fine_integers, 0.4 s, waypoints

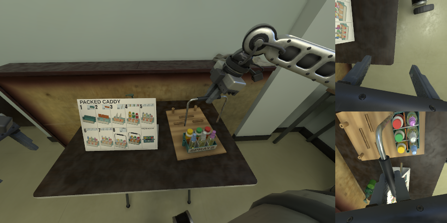R 404 -292 282, 26 23 -94, -96 17 -23, 14. L 370 301 241, 0 0 -100, -90 44 0, 75. Base. Head -19 41. Camera 119 -27 526, 71 -25 -66, -33 -95 0
40403,-29168,28204,-18236,21053,-29,1442,36978,30067,24106,16618,-26625,-33,7545,0,0,0,-3323,7205

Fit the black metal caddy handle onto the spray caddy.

38498,-28811,28444,-18266,21073,97,34,36999,30068,24083,16618,-26628,-41,7545,-9,1,0,-3320,7204
